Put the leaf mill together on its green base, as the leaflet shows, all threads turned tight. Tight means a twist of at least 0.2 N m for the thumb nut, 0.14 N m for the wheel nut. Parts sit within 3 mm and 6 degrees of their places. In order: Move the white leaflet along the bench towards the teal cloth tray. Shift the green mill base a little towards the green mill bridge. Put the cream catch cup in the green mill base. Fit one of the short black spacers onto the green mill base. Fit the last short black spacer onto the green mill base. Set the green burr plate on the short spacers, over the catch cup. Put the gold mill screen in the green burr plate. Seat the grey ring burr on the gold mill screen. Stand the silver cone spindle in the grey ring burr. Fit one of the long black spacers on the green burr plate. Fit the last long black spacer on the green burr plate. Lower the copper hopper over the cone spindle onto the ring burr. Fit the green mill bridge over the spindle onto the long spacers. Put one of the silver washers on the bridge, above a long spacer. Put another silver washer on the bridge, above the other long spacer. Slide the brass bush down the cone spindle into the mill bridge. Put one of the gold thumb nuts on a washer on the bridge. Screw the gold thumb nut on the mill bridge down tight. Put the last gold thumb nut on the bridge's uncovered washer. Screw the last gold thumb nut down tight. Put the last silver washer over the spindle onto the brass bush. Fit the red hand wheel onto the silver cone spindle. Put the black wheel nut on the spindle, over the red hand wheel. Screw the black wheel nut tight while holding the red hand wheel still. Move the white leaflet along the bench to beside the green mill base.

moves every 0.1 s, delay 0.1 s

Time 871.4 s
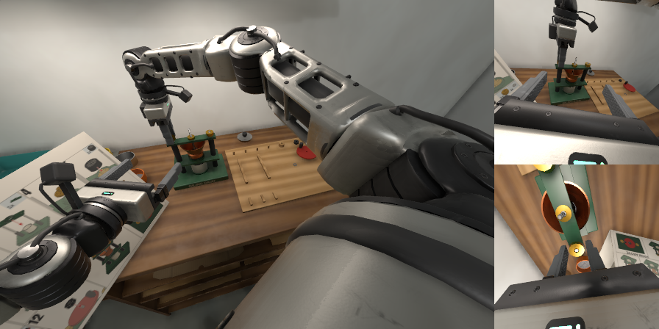C544 R438581364500600500530500405034e504519336 L448565319510517598599500490106e389538220 E456544

R500500501500448500500
R500500500500449500500
R500500500500449500500
R501500500500448500500
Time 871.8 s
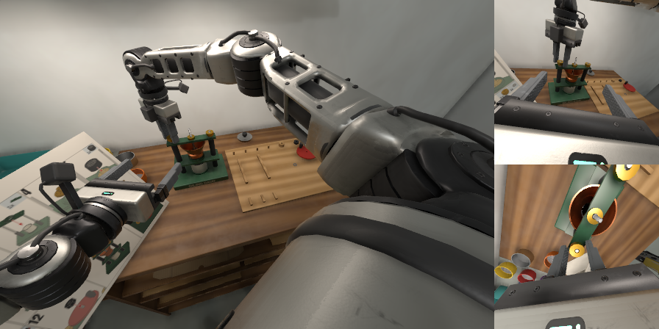C544 R438581364500600500589500454034e504520337 L448565319510517598599500490106e389538220 E456544

R500500500500448500500
R500500500500449500500
R500500500500449500500
R500500500500449500500
